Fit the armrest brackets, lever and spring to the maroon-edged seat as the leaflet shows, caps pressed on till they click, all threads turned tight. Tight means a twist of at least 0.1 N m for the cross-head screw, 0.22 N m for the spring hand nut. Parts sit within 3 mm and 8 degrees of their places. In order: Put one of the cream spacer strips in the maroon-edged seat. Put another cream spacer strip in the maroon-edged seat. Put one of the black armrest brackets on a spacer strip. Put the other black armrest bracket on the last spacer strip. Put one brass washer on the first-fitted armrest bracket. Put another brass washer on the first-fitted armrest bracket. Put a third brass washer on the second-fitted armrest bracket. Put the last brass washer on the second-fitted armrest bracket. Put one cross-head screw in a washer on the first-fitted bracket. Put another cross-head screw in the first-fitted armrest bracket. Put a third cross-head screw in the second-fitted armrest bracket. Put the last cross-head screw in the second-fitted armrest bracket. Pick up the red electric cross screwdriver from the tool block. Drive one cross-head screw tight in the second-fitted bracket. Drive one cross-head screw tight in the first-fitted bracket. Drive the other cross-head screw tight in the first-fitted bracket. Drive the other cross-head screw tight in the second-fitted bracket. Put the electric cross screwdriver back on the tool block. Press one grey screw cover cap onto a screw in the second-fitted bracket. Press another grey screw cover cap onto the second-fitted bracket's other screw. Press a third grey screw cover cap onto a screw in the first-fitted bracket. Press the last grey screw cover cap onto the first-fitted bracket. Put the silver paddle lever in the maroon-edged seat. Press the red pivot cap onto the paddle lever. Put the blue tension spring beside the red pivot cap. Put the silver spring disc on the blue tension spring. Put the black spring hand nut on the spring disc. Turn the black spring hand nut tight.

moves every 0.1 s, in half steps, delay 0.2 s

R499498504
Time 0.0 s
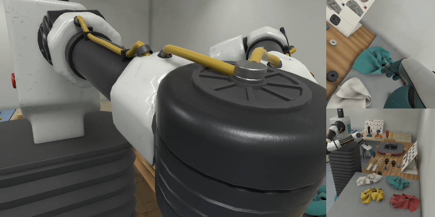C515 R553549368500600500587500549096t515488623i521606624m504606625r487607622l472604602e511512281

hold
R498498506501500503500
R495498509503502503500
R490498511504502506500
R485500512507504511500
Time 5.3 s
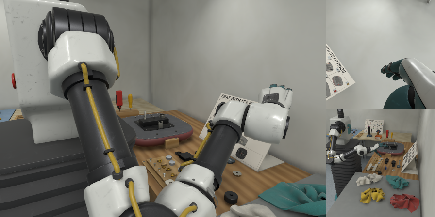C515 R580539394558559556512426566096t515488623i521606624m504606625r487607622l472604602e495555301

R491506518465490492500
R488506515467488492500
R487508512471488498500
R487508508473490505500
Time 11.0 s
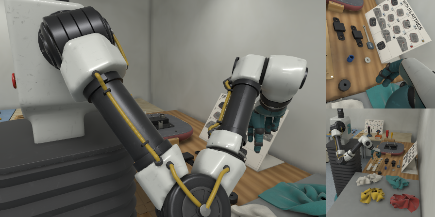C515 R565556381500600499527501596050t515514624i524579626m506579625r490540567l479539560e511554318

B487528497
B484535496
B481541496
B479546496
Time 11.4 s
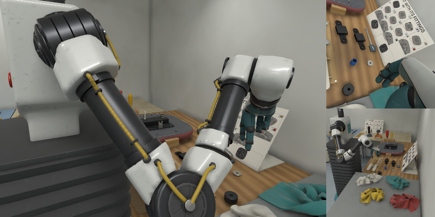C515 R557556387500600500528501596048t515515624i524578626m506578625r490540566l479539559e500555326

B478549495
B477551494
B476551495
B477550495
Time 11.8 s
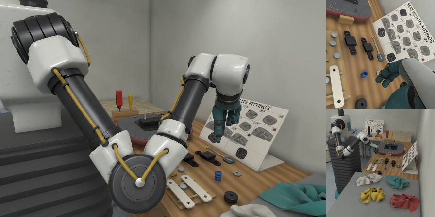C515 R538556398500600499529501596048t515515624i524578626m506578625r490540566l479539559e480555338

B478547495
B480544495
B483537496
B486531497
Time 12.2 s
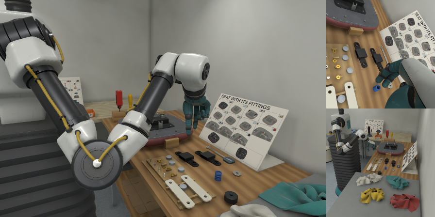C515 R519556411500600499531501595048t515515624i524578626m506578625r490540566l479539559e461554350

B489523498
B493515499
B497506500
hold
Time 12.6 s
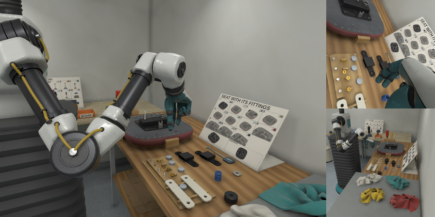C515 R508556418500600499532501595048t515515624i524578626m506578625r490540566l479539559e451554356

hold
hold
hold
hold
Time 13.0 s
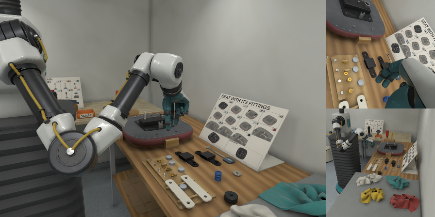C515 R509557418500600499532501595048t515515624i524578626m506578625r490540566l479539559e451554357

hold
hold
hold
hold
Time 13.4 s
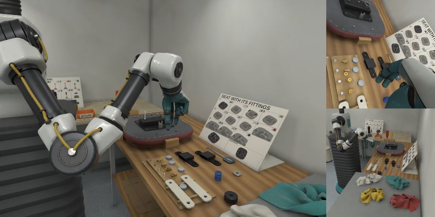C515 R508556418500600499532501595048t515515624i524578626m506578625r490540566l479539559e451554357

hold
R501506498500506500500
R503520492500512500500
R508540484500522500500
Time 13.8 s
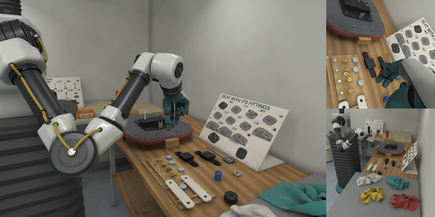C515 R508556418500600499532501595048t515515624i524578626m506578625r490540566l479539559e451555357

R513556477500532500500
R515568471500538500500
R515572469501538498500
R515572469499538497500
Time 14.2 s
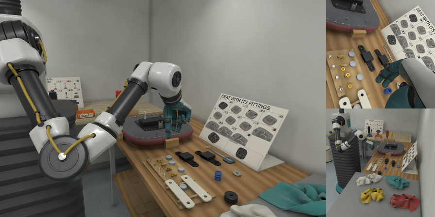C515 R511566414499600500548501588048t515515624i524578626m506578625r490540566l479539559e443558352

R515572471498540499500
R516570472500540500500
R516570472501538498500
R516570472499538497500
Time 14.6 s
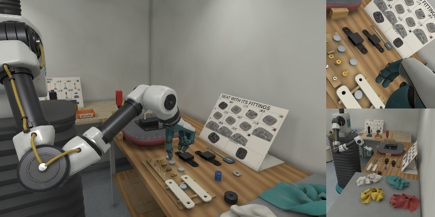C515 R514581408499600500570501571048t515515624i524578626m506578625r490540566l479539559e434562352

R514564473498536499500
R511548481498528499500
R507532488500518500500
R501514496
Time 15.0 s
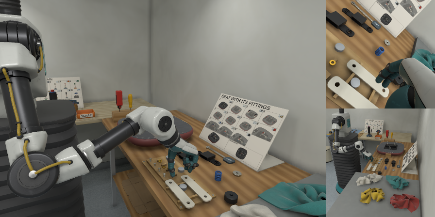C515 R517595401499600500586501551048t515515624i524578626m506578625r490540566l479539559e427567356

R500504500
hold
hold
hold
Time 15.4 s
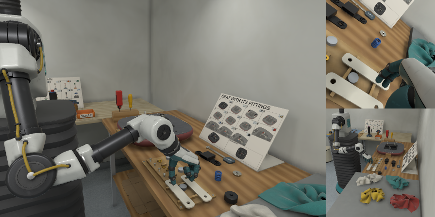C515 R518599400499600500589500546048t515515624i524578626m506578625r490540566l479539559e426567356

hold
hold
R499496502
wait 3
R498506506
R497520509
R494540517
R493552521499502497500
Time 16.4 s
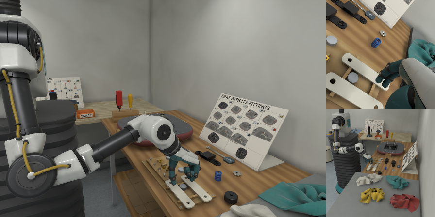C515 R518600401499600500589500546048t515515624i524578626m506578625r490540566l479539559e425568358

R493552519
R495544513
R498530506500500500500
R499522502
